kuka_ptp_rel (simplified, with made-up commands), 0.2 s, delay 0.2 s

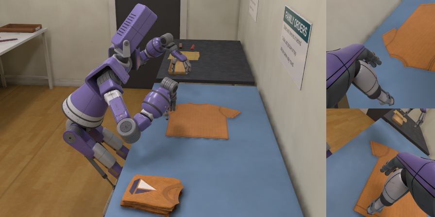R joints 69 52 -21 128 98 -93 -30, 376 -152 916, 0 0 -100, 0 100 0, 86, tips 15 -1 126, 21 100 126, 4 100 125, -12 99 122. L joints 33 69 32 128 85 -91 9, 407 340 982, 0 0 -100, -93 36 0, 83, tips 15 0 125, 21 -96 126, 4 -99 125, -12 -99 122. Torso joints 333. Base. Camera 529 -1819 1720, -10 90 -42, 99 11 0

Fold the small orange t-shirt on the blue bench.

R: PTP_REL {A1 -1.09, A2 0.11, A3 -0.12, A4 -0.03, A5 -0.74, A6 0.59, A7 -0.76}
R: GRIP(78.3)
R: SET_thumb({thumb_x 0.1, thumb_y 2.9, thumb_z 0.3})
R: SET_index({index_x -0.1, index_y -3.6, index_z -0.1})
R: SET_middle({middle_x 0.0, middle_y -3.7, middle_z 0.0})
R: SET_ring({ring_x 0.0, ring_y -2.0, ring_z 0.0})
L: PTP_REL {A1 -0.41, A2 -1.00, A3 -2.33, A4 2.27, A5 2.21, A6 1.25, A7 -4.00}
L: GRIP(77.8)
L: SET_thumb({thumb_x 0.0, thumb_y -3.1, thumb_z 0.2})
L: SET_index({index_x 0.0, index_y 3.3, index_z 0.0})
L: SET_middle({middle_x 0.1, middle_y 4.5, middle_z 0.0})
L: SET_ring({ring_x 0.0, ring_y 4.2, ring_z 0.0})
